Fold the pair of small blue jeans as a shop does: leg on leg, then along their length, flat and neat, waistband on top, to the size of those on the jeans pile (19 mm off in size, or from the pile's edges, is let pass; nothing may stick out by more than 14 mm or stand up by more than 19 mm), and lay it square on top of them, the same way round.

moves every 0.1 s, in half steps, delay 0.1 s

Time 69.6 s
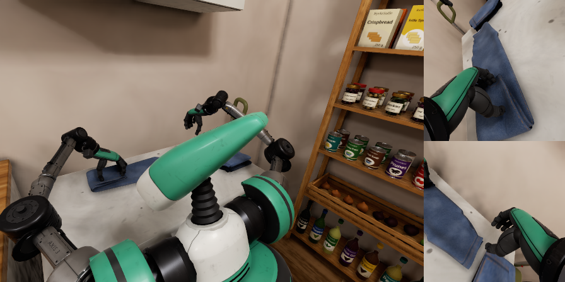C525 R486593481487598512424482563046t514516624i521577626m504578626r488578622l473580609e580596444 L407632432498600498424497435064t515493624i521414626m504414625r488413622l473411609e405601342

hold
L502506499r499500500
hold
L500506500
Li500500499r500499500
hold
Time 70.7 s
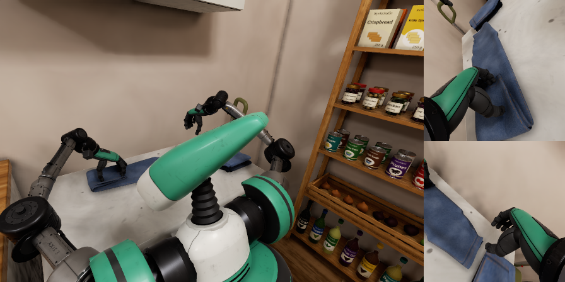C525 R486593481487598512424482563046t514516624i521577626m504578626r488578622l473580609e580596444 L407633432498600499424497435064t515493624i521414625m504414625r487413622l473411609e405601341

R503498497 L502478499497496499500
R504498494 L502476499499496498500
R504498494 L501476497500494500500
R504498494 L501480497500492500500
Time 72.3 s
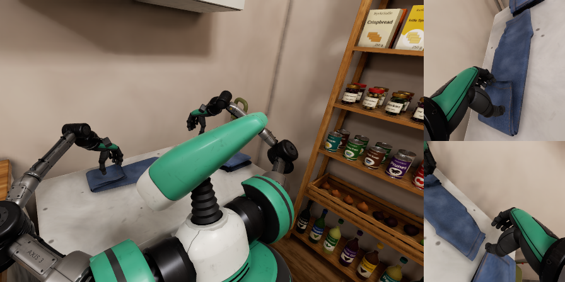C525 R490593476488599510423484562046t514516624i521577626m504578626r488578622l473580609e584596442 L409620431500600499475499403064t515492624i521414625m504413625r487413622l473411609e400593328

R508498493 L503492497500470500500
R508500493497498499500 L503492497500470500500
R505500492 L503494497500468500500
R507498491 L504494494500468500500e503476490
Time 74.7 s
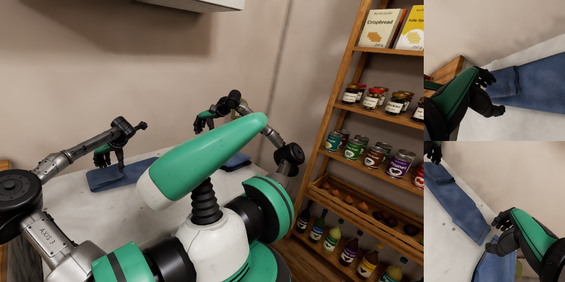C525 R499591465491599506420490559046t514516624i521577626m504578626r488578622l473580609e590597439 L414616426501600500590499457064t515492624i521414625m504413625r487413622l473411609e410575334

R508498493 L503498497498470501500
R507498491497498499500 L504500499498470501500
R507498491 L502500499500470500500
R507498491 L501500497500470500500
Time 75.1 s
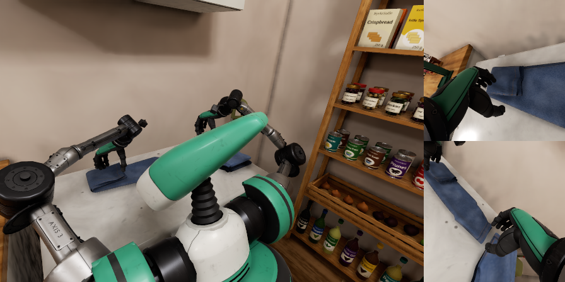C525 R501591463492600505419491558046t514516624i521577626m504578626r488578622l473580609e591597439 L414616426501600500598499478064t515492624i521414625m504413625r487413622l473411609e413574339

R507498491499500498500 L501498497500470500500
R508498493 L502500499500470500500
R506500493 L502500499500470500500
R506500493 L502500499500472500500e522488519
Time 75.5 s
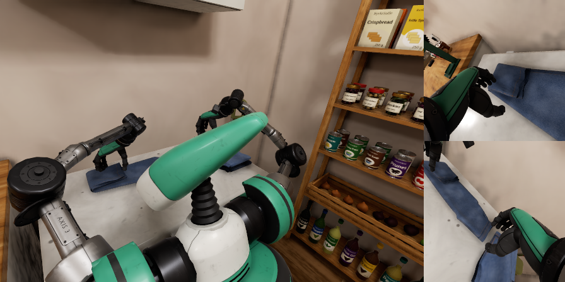C525 R502591462493600504419492558046t514516624i521577626m504578626r488578622l473580609e591597438 L415616426501600501600499500064t515492624i521414625m504413625r487413622l473411609e416574344

R505500492 L501500497500472500500e526482518
R505498492499498498500 L501498497501470502500
R506500493 L501502497498470501500
R505498496 L502502499500472500500e519500523
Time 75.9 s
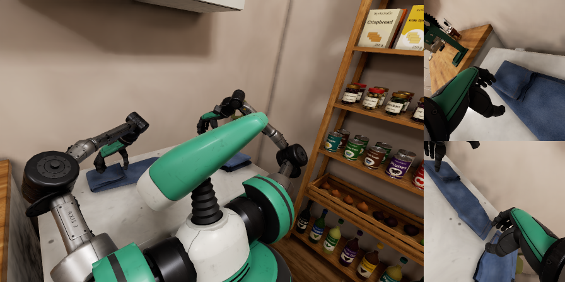C525 R503591460494600504418493557046t514516624i521577626m504578626r488578622l473580609e592598438 L415616425501600501598499521064t515492624i521414625m504413625r487413622l473411609e421572348

R504500494 L502502499500472500500
R504498494 L502500499500472500500e524494519
R504500494 L500500500500472500500
R504500494 L500500500500472500500e524496519
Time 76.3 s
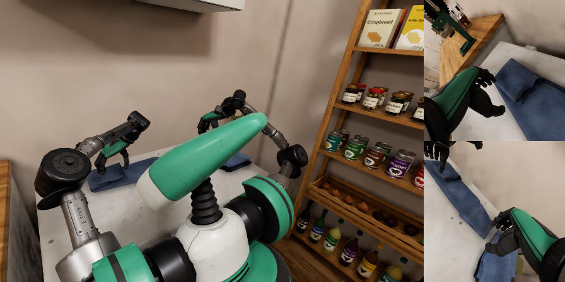C525 R504591460494600504418493557046t514516624i521577626m504578626r488578622l473580609e593598438 L415617426501600501591499541064t515492624i521414625m504413625r487413622l473411609e425572352

R504500494499498498500 L500502500500470500500
R504498494 L502500499500472500500
L502502499500484500500
hold
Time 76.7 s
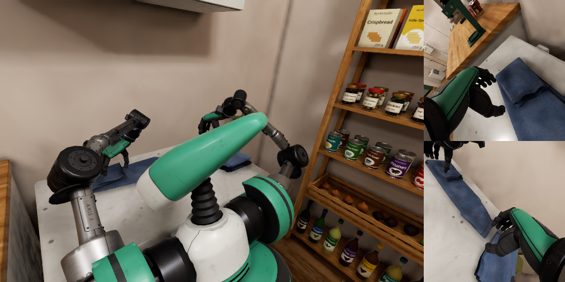C525 R505591459495600504418493557046t514516624i521577626m504578626r488578622l473580609e593598437 L415617426501600501583499556064t515492624i521414625m504413625r487413622l473411609e429573355

L499500498
hold
hold
R500500500 B500496500
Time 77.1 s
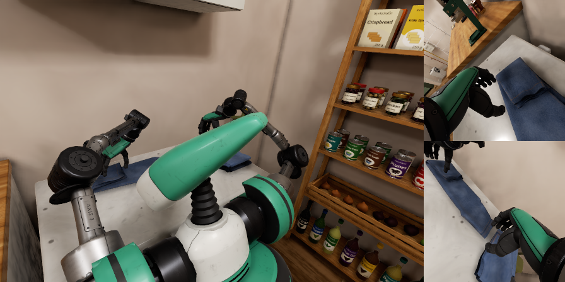C525 R505591459495600504418493557046t514516624i521577626m504578626r488578622l473580609e593598437 L415617425501600501583499556064t515492624i521414625m504413625r487413622l473411609e429573355

B500488500
B500478500
B500468500
B500460499
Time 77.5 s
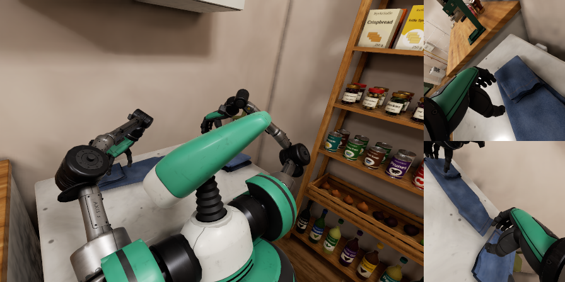C525 R511591463495600504418494557046t514516624i521577626m504578626r488578622l473580609e599598443 L421617430501600501583499556064t515492624i521414625m504413625r487413622l473411609e435573360

B499453499
B499448499
B499443500
B500439500
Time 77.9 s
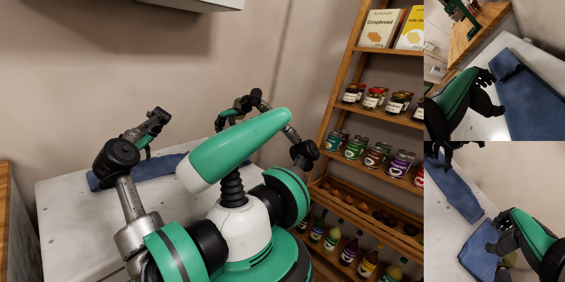C525 R527591477495600504418493557046t514516624i521577626m504578626r488578622l473580609e616598456 L438617444501600501583499556064t515492624i521414625m504413625r487413622l473411609e451573374

B500436500
B500435499
B499435499
B499437499
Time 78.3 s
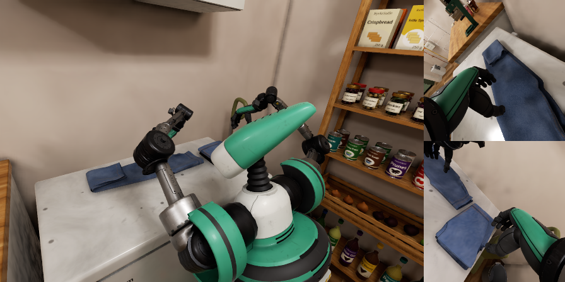C525 R548591495495600504418493557046t514516624i521577626m504578626r488578622l473580609e636598473 L458617462501600501583499556064t515492624i521414625m504413625r487413622l473411609e472573392

B499440500
B500444499
B500449499
B500456499
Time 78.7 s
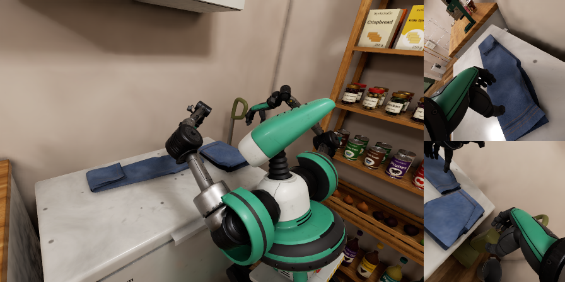C525 R567591510494600504418493557046t514516624i521577626m504578626r488578622l473580609e655598488 L477617478500600501583499556064t515492624i521414625m504413625r487413622l473411609e490573407

B499464500
R498498494500500500500 B499472500
B500481500
R497498497 B500490500
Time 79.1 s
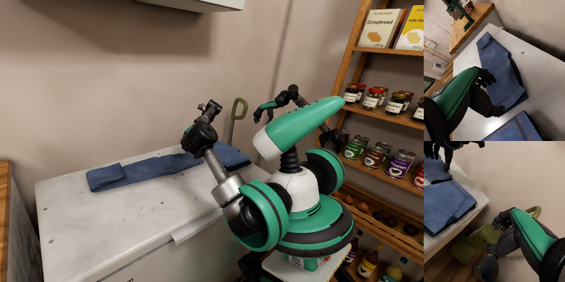C525 R577591518494600503418493557046t514516624i521577626m504578626r488578622l473580609e665598496 L487617485500600501583499556064t515492624i521414625m504413625r487413622l473411609e500573415

hold
hold
hold
hold
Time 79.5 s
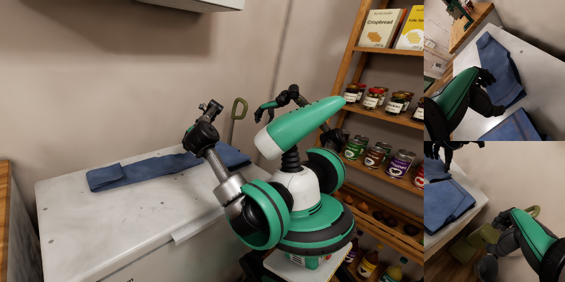C525 R577591518494600504418493557046t514516624i521577626m504578626r488578622l473580609e665598496 L487617485501600501583499556064t515492624i521414625m504413625r487413622l473411609e500573415

hold
hold
hold
Lt500499500i500502500m500501500l500501500
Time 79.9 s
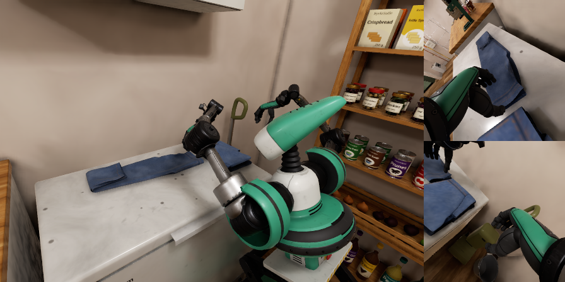C525 R577591518494600503418493557046t514516624i521577626m504578626r488578622l473580609e665598497 L487617486501600501583499556064t515492624i521414625m504413625r487413622l473411609e500573415

L500504500t500495500i500506500m500505500r500505500l500506500
L499510503498498501500
L497514503498496501500t500495500i500506500m500505500r500505500l500505500
L495516504t500496500i500504500m500505500r500505500l500503500
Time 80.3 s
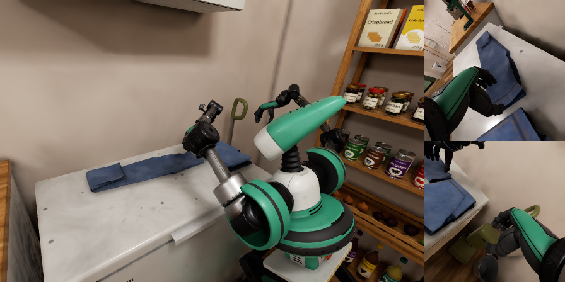C525 R577591518494600504418493557046t514516624i521577626m504578626r488578622l473580609e665598497 L487619486500600500582500557054t515488624i521420625m504418625r487417622l473418609e500574417

L495518504499496503500t500496500m500505500r500505500
L497520503499496503500t500496500i500502500m500501500
L497522503499496503500t500499500i500501500m500501500l500501500
L498522505499496503500t500498500i500501500m500501500
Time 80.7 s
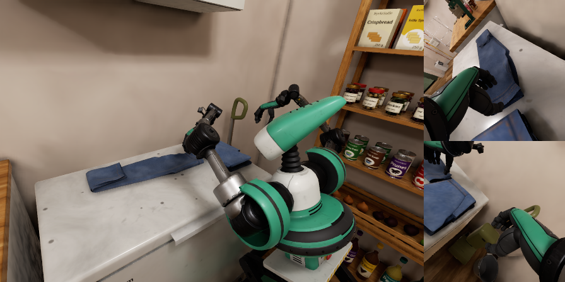C525 R577591518494600503418493557046t514516624i521577626m504578626r488578622l473580609e665598497 L486623487499600499581501559047t515484624i521423625m504421625r487422622l473420609e501576418

L498522505499496503500t499500500i500500501m500501500
L500522504499496503500t499500500
L499522503498496501500t500501500
L499520503498496501500
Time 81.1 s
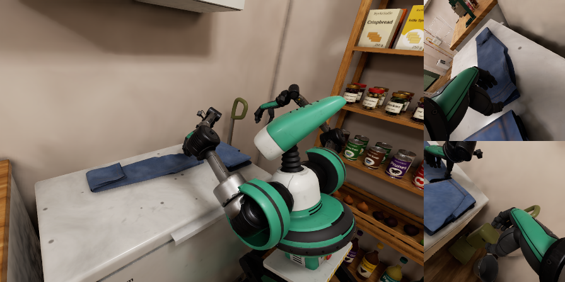C525 R577591518494600503418493557046t514516624i521577626m504578626r488578622l473580609e665598497 L485628488498600498579503561046t515484624i521423626m504423625r487422622l473420609e501579420

L501520502499498503500i500500499
L501518502
L502514499499500503500
L502512499
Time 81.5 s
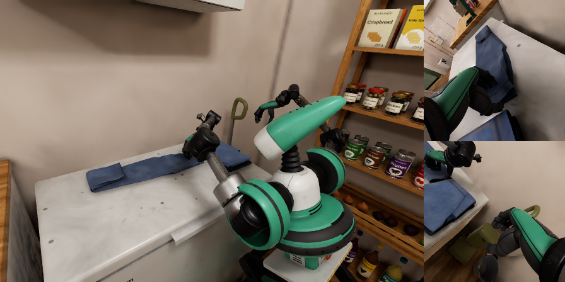C525 R577591518494600504418493557046t514516624i521577626m504578626r488578622l473580609e665598497 L485632488496600497578505562046t515484624i521423625m504423625r487422622l473420609e501581421

L503508501
hold
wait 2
L500502500
hold
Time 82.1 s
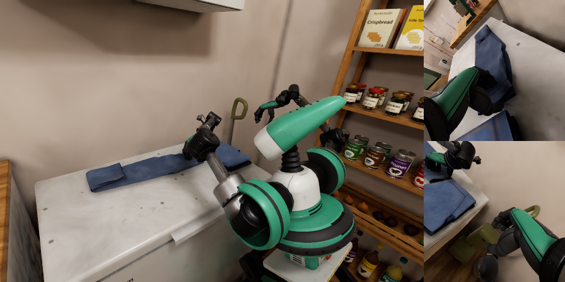C525 R577591518494600504418493557046t514516624i521577626m504578626r488578622l473580609e665598497 L485633488496600497578505562046t515483624i521423625m504423625r487422622l473420609e501582422

L500504500
L502506499
L502506499
L500504500
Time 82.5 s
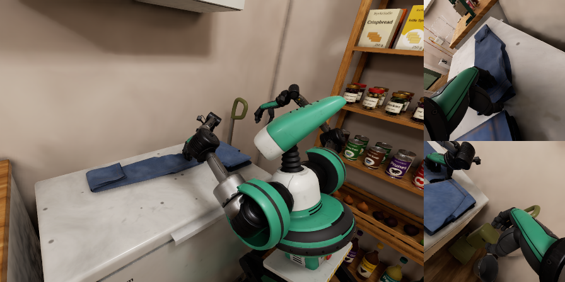C525 R577591518494600504418493557046t514516624i521577626m504578626r488578622l473580609e665598496 L485634488496600497578505562046t515483624i521423625m504423625r487422622l473420609e501582422

L500504500
hold
hold
L500504500i500500501
hold
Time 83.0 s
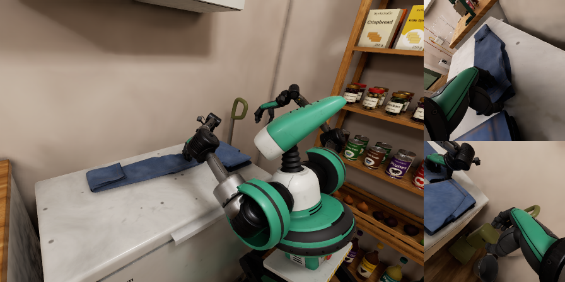C525 R577591518494600504418493557046t514516624i521577626m504578626r488578622l473580609e665598497 L485634488496600497578505562045t515483624i521423625m504423625r487422622l473420609e501582422

hold
Lt500502500i500499500
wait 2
L499506498t500495500i500505500m500505500r500505500l500506500
L499504498500500500500
L497504497498500501500i500505500r500505500l500505500
L497504497t500496500i500506500m500505500r500505500l500505500
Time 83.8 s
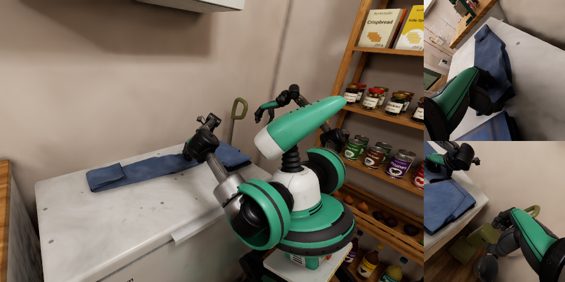C525 R577591518494600504418493557046t514516624i521577626m504578626r488578622l473580609e665598496 L485634488495600497578506562039t515480624i521426626m504426625r487426622l473425609e501582422

L497504497t500496500i500506500m500505500r500505500l500505500
L494504496500500500500t500496500i500506500r500505500l500505500
L494504496t500495500i500507500m500505500r500505500l500505500
L494506496t500495500i500507500m500505500r500505500l500505500
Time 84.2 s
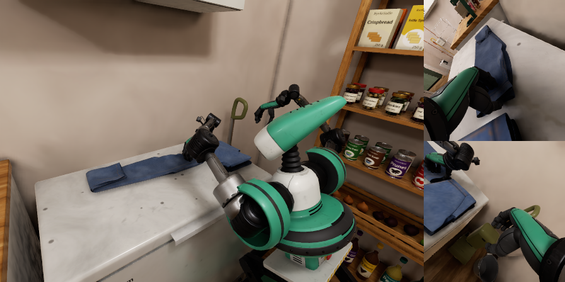C525 R577591518494600504418493557046t514516624i521577626m504578626r488578622l473580609e665598496 L484634487494600496578507562032t515478625i521431626m504430625r487432622l472431609e500582421

L495506498t500494499i500507499m500505500r500506500l500505500
L495504498t500494499i500508499m500505500r500506500l500505500
L495506498t500494500i500508499m500505500r500506500l500505500
L496506495m500505500r500506500l500505500
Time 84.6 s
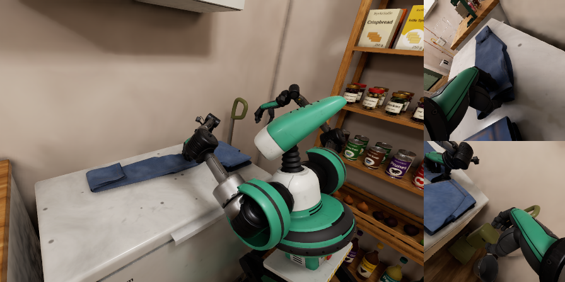C525 R577591518494600504418493557046t514516624i521577626m504578626r488578622l473580609e665598496 L483634486494600496578507562022t515474624i521437626m504436625r487439622l472437609e499582420

L497506497t500495500i500501499m500505500r500506500l500505500
L495506498t500493499m500505500r500506500l500505500
L495504498t500492499i500499500m500505500r500507499l500505500
L494504496m500505500r500507499l500505500
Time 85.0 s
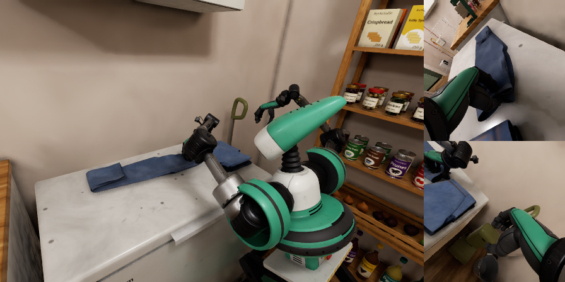C525 R577591518494600504418493557046t514516624i521577626m504578626r488578622l473580609e665598497 L482634486494600496578507562015t515470625i521440625m504441625r487445622l472444609e498582420

Lt500493500i500498501m500505500r501507499l500505500
L497506499t500493500m500505500l501505500
Lt500493499m500501499
Lt501493498i500503500m500503499r500498499l501498500
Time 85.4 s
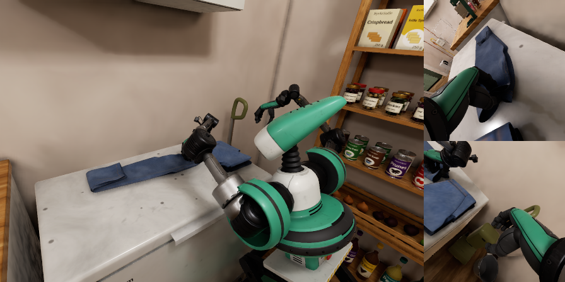C525 R577591518494600504418493557046t514516624i521577626m504578626r488578622l473580609e665598497 L481634485494600496578507562010t515466626i521440625m504444626r487451622l472450609e498582419

Lt501488496i500506498m500504498l500497500
Lt501485495i500508498m500506498
L500504500
hold
